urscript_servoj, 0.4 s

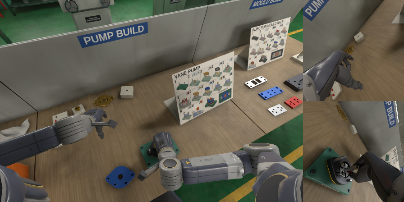R joints 43 39 -133 116 -21 -92 68, 327 -55 71, 25 -26 -93, 91 38 14, 0, tips 14 38 124, 17 54 126, 7 44 67, -10 42 59, -21 40 54. L joints 75 71 -116 130 23 -71 75, 382 218 153, 0 0 -100, -100 -10 0, 63, tips 15 3 125, 19 -98 126, 5 -54 103, -10 -40 66, -21 -39 60. Torso joints 653. Base. Head 0 53. Camera 107 1 706, 60 0 -80, 0 -100 0
servoj([0.7479, 0.6769, -2.3220, 2.0259, -0.3726, -1.6047, 1.1910]) # right
rq_move(255) # right
set_thumb([0.014, 0.038, 0.124]) # right
set_index([0.017, 0.054, 0.126]) # right
set_middle([0.007, 0.044, 0.067]) # right
set_ring([-0.010, 0.042, 0.059]) # right
set_little([-0.021, 0.040, 0.054]) # right
servoj([1.3097, 1.2336, -2.0277, 2.2671, 0.3962, -1.2451, 1.3036]) # left
rq_move(87) # left
set_thumb([0.015, 0.003, 0.125]) # left
set_index([0.019, -0.098, 0.126]) # left
set_middle([0.005, -0.054, 0.103]) # left
set_ring([-0.010, -0.040, 0.066]) # left
set_little([-0.021, -0.039, 0.060]) # left
set_torso([0.653])
set_base([0.000, 0.000, 0.0000])
set_head([-0.0006, 0.9258])

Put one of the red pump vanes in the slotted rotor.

set_thumb([0.015, 0.043, 0.123]) # right
set_index([0.017, 0.048, 0.124]) # right
set_little([-0.021, 0.040, 0.053]) # right
rq_move(64) # left
set_thumb([0.015, 0.012, 0.123]) # left
set_index([0.015, -0.105, 0.124]) # left
set_middle([0.006, -0.044, 0.075]) # left
set_base([0.000, 0.000, -0.0006])
